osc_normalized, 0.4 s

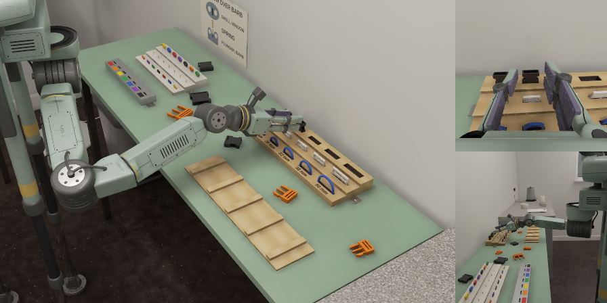R 811 -183 82, 93 22 -30, 23 -97 1, 43. Base. Camera 335 -1340 901, 20 77 -60, 97 -25 0

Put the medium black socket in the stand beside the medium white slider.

[-0.184, 0.012, 0.003, -0.069, 0.529, -0.257, 0.13, 0.000, 0.000, 0.000]
